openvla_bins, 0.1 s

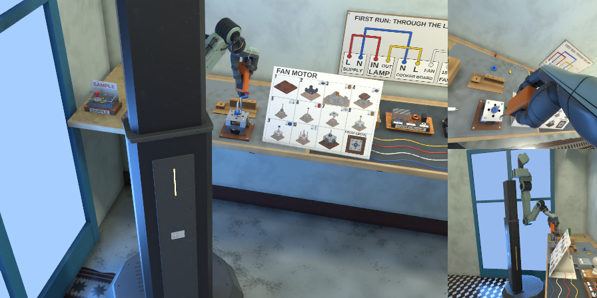R 68 -276 1954, -2 80 60, 60 -47 65, 35, tips 11 27 148, 31 79 150, 9 83 150, -14 52 67. Base. Camera 1183, 1 -81 -58

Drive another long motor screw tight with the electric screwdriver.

131 130 129 128 133 133 46 128 128 128 128 128 128 128 128 128 128 128 128 128 128 128
